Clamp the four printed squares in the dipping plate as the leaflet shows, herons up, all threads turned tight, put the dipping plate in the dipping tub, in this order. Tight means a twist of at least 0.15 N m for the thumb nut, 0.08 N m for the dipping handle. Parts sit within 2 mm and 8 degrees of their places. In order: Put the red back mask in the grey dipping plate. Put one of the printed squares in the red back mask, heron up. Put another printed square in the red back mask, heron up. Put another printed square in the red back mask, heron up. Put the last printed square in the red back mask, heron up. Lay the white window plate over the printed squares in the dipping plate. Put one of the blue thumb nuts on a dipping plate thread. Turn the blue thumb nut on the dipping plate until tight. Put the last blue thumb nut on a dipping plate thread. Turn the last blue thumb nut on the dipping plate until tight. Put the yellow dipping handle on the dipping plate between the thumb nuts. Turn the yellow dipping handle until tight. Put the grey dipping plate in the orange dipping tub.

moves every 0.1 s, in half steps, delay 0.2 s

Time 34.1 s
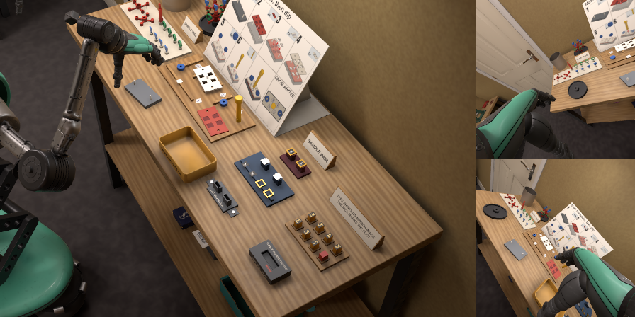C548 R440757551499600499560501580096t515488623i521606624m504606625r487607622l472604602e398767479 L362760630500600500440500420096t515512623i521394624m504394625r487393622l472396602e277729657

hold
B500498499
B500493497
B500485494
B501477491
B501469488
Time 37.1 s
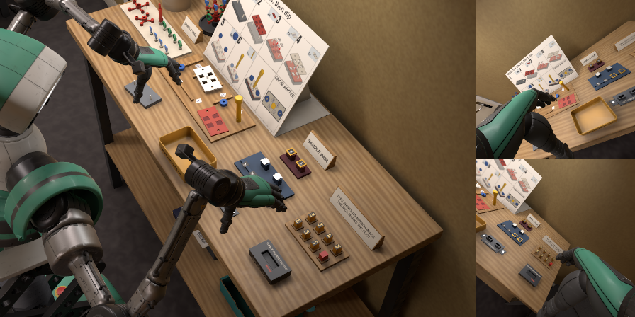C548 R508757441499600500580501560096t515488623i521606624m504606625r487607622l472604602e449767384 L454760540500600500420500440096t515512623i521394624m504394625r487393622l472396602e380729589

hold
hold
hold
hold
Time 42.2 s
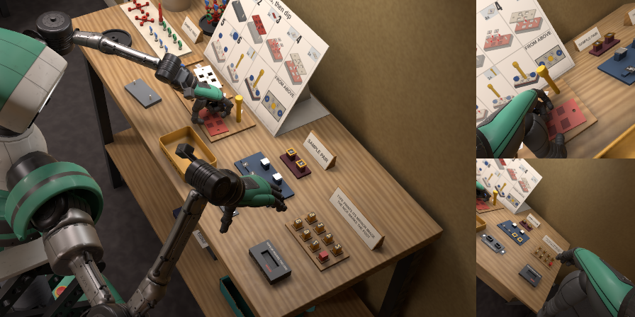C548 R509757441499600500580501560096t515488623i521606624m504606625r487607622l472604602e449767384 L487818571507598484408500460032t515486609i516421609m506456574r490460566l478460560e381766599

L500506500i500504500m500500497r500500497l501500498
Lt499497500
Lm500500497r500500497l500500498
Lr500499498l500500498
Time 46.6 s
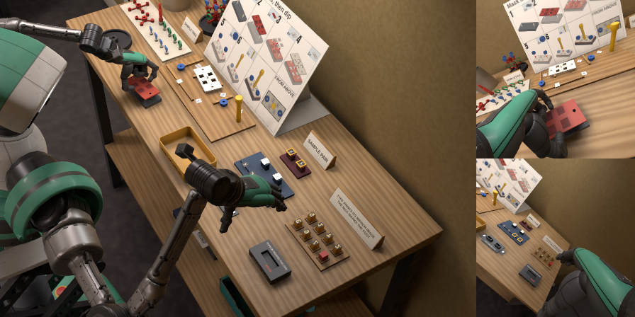C548 R509757441499600500580501560096t515488623i521606624m504606625r487607622l472604602e449767384 L435813601515597480423498437031t516484608i516422609m506455563r489457557l478459552e323764605

L500502500
L500504500
L499506498
L499506498
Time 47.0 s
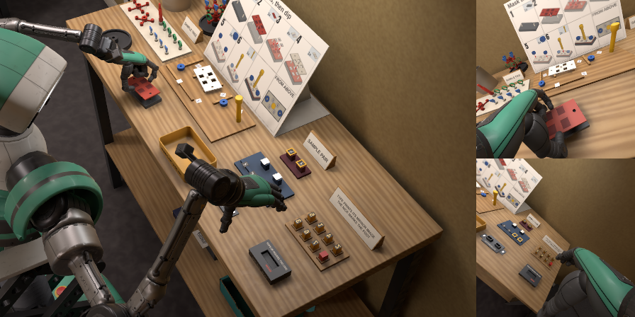C548 R509757441499600500580501560096t515488623i521606624m504606625r487607622l472604602e449767384 L435813601516597479423499437031t516484608i516422609m506455563r489457557l478459552e323764605

L500506500
L498504501
L498504501
hold
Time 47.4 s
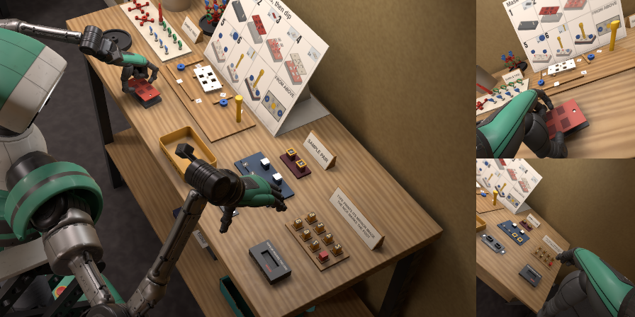C548 R509757441499600500580501560096t515488623i521606624m504606625r487607622l472604602e449767384 L435814600516597479423499437031t516484608i516422609m506455563r489457557l478459552e323765605

L500502500
hold
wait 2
L499504498
L499510498
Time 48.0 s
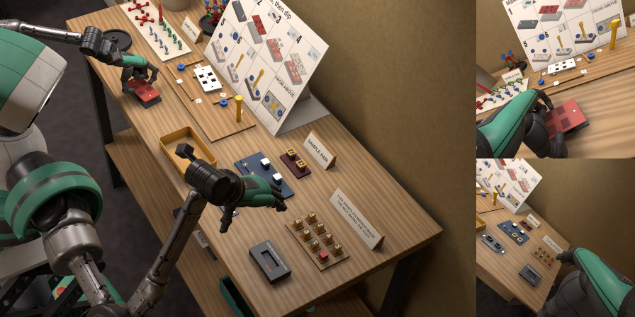C548 R509757441499600500580501560096t515488623i521606624m504606625r487607622l472604602e449767384 L435815601516597479423499436031t516484608i516422609m506455563r489457557l478459552e323765605

L500514500
L500512500t499488497m500500499r500500499
hold
hold
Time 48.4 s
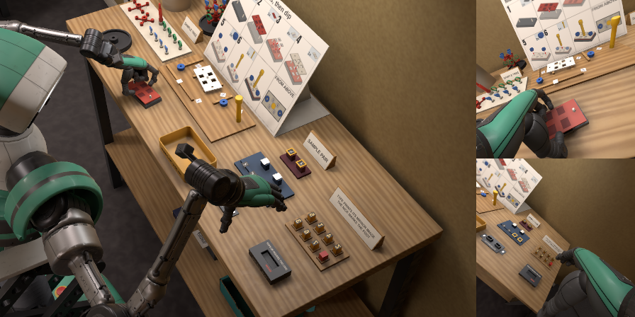C548 R509757441499600500580501560096t515488623i521606624m504606625r487607622l472604602e449767384 L435817601516597479423499437031t516484608i516422609m506455563r489457557l478459551e323765605

hold
L500498500t500491498i501509497
L500494500t500497499i500503499
L500488500t500501501i500500501
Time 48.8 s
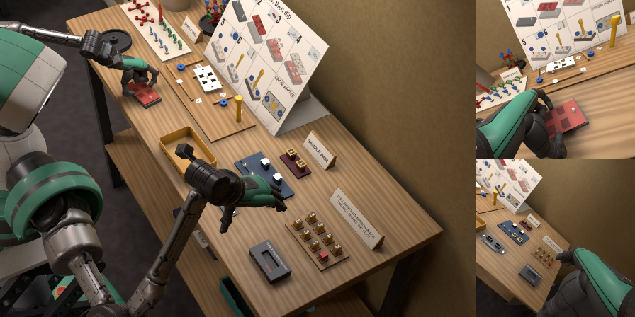C548 R509757441499600500580501560096t515488623i521606624m504606625r487607622l472604602e449767384 L435818600516597479423499436031t515484608i516422609m506455563r490457556l478459551e323765605

L500484500t500502502i500499502
L500480500t500503504i500498504
L500476500t500504506i500495507m500501504r500501502l501501502
L500472500t500504505i499496505m500502507r500502506l500501503
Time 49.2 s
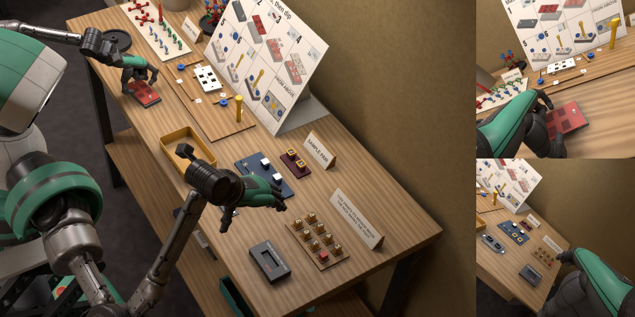C548 R509757441499600500580501560096t515488623i521606624m504606625r487607622l472604602e449767384 L435815600516597479423499436033t515485610i516421610m506455563r490457556l478459551e323765605

L501470502t500503503m500502508r500501503l500501503
L501476502i499499500m500500506r501503504l501501505
L500486500m500499504r501502504
Lm500499503l501501504
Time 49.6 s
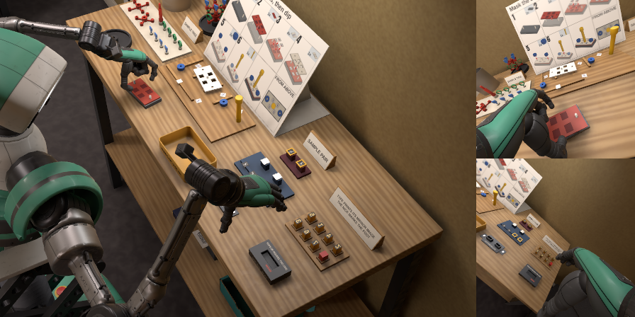C548 R509757441499600500580501560096t515488623i521606624m504606625r487607622l472604602e449767384 L435810601516597479423499436038t515490615i515416616m506457570r490459560l478460555e323764605

Ll500500502
Lm500500501r499500502l500500501
Lr499499501
Lr500499501
hold
L500498500t500498496i500503496
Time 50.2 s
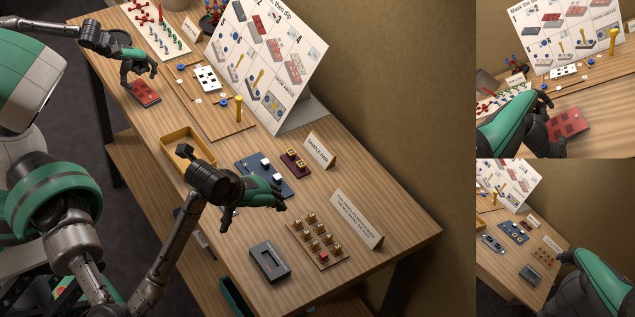C548 R509757441499600500580501560096t515488623i521606624m504606625r487607622l472604602e449767384 L435809600516597479423499437039t515490616i515416616m506456574r490460566l479461559e323764605

L500492500t501492491i501508491
L502484499t502489492i502511493
L510478498502492499500t502490495i502510496
L523480493502480499500t501490498i501506499e533486509
L545490488501462502500i501505500
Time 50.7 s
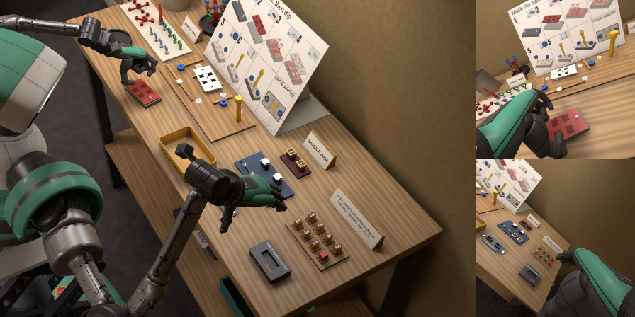C548 R509757441499600500580501560096t515488623i521606624m504606625r487607622l472604602e449767384 L435807600516597479423499436025t516481607i516426608m506456574r490460566l479461559e323763605

L565502483502446504500t500500501i500501500
L578510478503434505500t500502500i501504499m500500499r500500499l500500499
L582510477503432505500i500503500m500500501r500500501l500500501
L582510477503430505500t501498499i499500500m500500501r500500501l500500501e657486481
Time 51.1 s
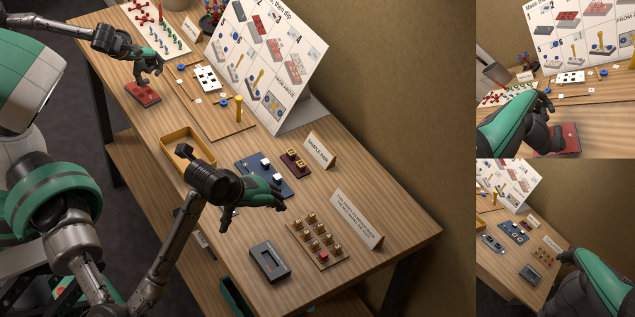C548 R509757441499600500580501560096t515488623i521606624m504606625r487607622l472604602e449767384 L445806598519597485445498416016t517475607i517431608m506456574r490460566l479461559e336761608

L582510477504430505500t500496499i500503499m500500499r500500499l501500500e656490464
L582510477504430505500t500499500i500501500m500500499r499500500e651496446
L578512478502432504500t500499500i500502500e639506434
L566510480502440504500t501495499i501505499m500500498r500500498l500500498e617506429
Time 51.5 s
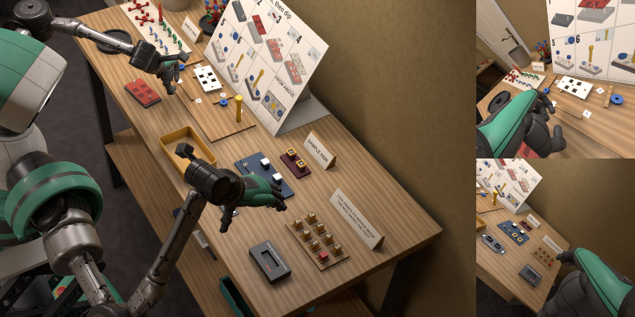C548 R509757441499600500580501560096t515488623i521606624m504606625r487607622l472604602e449767384 L462808594520598497492499400013t517473606i518434607m506456574r490460566l479461560e368759605

L550512483504450503500t500499500i500501500m500500501r501500500l500500501
L532516489503470501500t500500501i500498501r500500501l500500501
L522522494
L511516499
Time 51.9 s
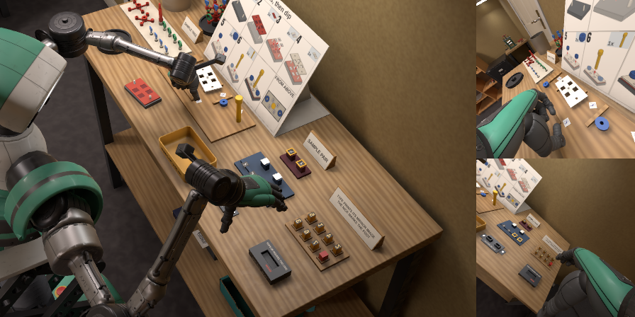C548 R509757441499600500580501560096t515488623i521606624m504606625r487607622l472604602e449767384 L475810591517598506531500405009t517471606i518437607m506457573r490460565l479461559e392760591

hold
L500498500500500500500
hold
hold
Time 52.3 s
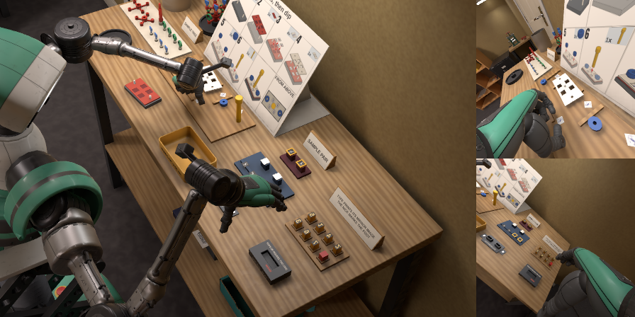C548 R509757441499600500580501560096t515488623i521606624m504606625r487607622l472604602e449767384 L477813591517598506533500406012t517472607i518434608m506456574r490460566l479461560e396762588

hold
L495512504
L494524510
L494528510
L495522504
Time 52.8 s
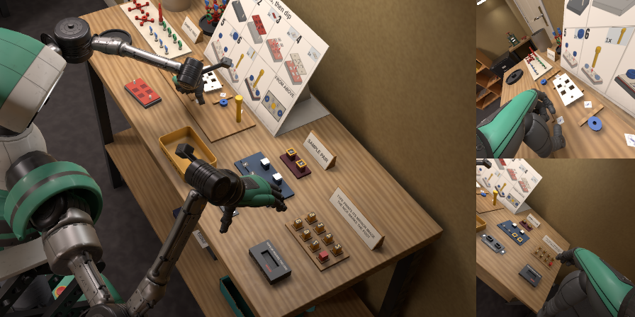C548 R509757441499600500580501560096t515488623i521606624m504606625r487607622l472604602e449767384 L477813591517598506533500406012t517472607i518434608m506456574r490460566l479461560e396762588

L498520501
L498518501
L498512501
hold
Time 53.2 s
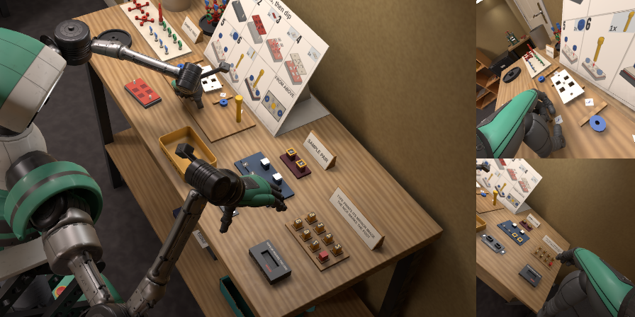C548 R509757441499600500580501560096t515488623i521606624m504606625r487607622l472604602e449767384 L476818592517598506533500406012t517472607i518434608m506456574r490460566l479461560e395765589

hold
L500506500t500495500i500505500
hold
Li500505500
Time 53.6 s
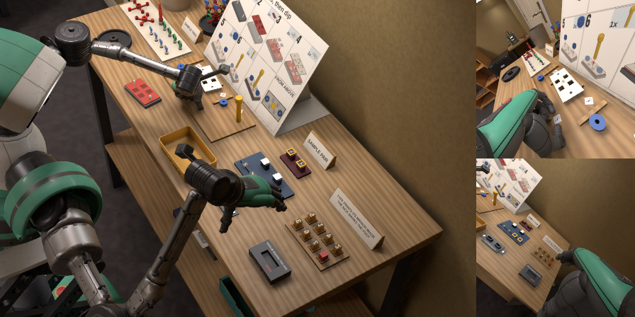C548 R509757441499600500580501560096t515488623i521606624m504606625r487607622l472604602e449767384 L476820592517598506533500406011t518472606i518434608m506456574r490460566l479461560e395766589

Li501505500
Li501505500
Lt500501500i500501500
L500508500t500498498i500503498m500500499r500500499l500500499
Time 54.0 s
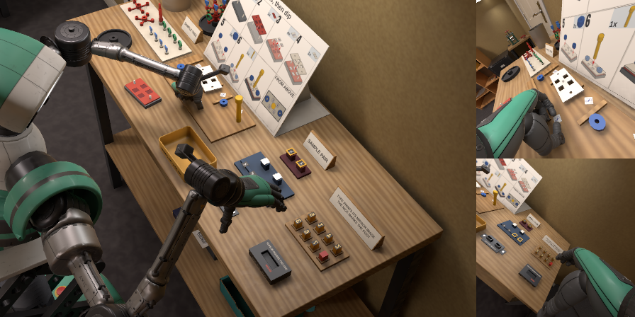C548 R509757441499600500580501560096t515488623i521606624m504606625r487607622l472604602e449767384 L476820592517598506533500406004t518468606i518440608m506457574r490460566l479461560e395766589

Lt500494497i501506496m500500497r500500497l500500497
Lt501491496i502509495l501500497
Li502510495m500500497r500500497
Lt501490496i502511495m500500497r500500497l501499498
L501500502m500500497l501500498
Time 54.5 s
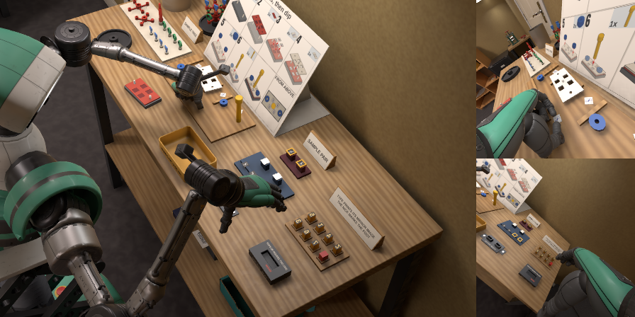C548 R509757441499600500580501560096t515488623i521606624m504606625r487607622l472604602e449767384 L476820592517598506533500406004t518467606i519440607m506456572r490460564l479461557e395766589

L501494502m500500497r500500497l500500498
L500486500
L498480501t500493496i500508496m500500497r500499497l500500498
L494476501500510500500t500496497i500505497m500500497l500499498
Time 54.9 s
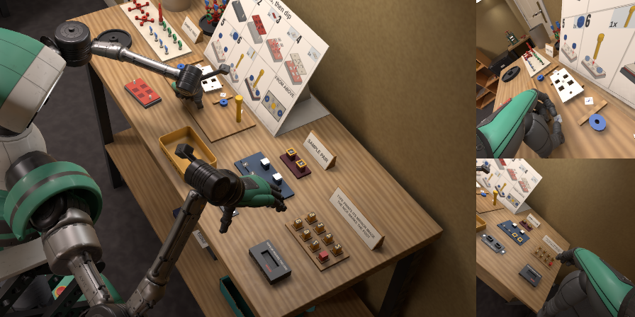C548 R509757441499600500580501560096t515488623i521606624m504606625r487607622l472604602e449767384 L476819592517598506533500406004t518467607i519441608m506456568r490460561l479460555e395766589

L488476503500524500500m500500497r500499498l500499498e472476524
L479482508500546500500m500499498r500499498l500499498
L471490509498562501500
L467496509498572501500m500499499r500499499l500499499
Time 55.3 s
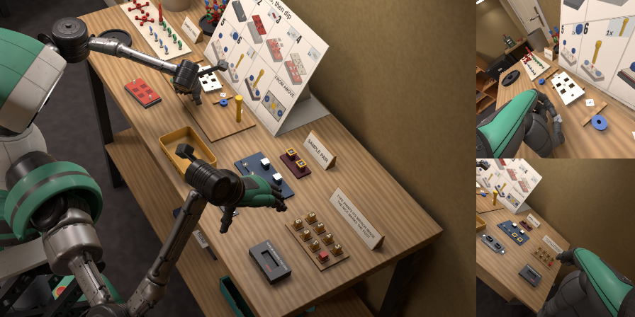C548 R509757441499600500580501560096t515488623i521606624m504606625r487607622l472604602e449767384 L475815592517598505526500403004t518467607i518441608m506456564r490459558l478459552e392763591

L467496509500576500500t500494497i501507497r499498499
L465496510500576500500t500493496i501508496e397496544
L465496510497576499500t500492496i501509496e397496535
L467496509497576499500t500491495i502510495e406500527
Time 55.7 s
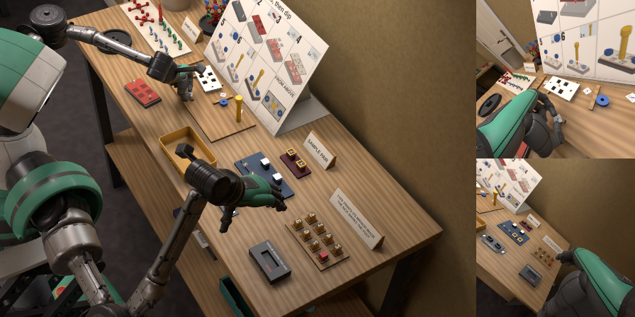C548 R509757441499600500580501560096t515488623i521606624m504606625r487607622l472604602e449767384 L468814594517599497478500402004t518467606i519441608m506455563r490458556l478458551e375761602

L467498509500576500500t500490495i502511494e414504519
L468498511500576500500
L468496511498578501500
L465498510498578501500
